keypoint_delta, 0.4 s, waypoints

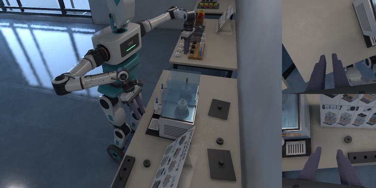R -53 801 801, 30 94 -17, -50 1 -86, 38. L 287 709 1327, -1 100 0, -56 -1 -83, 16. Base. Camera 1809, -4 63 77, 100 6 0

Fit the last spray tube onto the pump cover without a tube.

R460514420498501473476500490 L500500500500500500500500500 B500500500
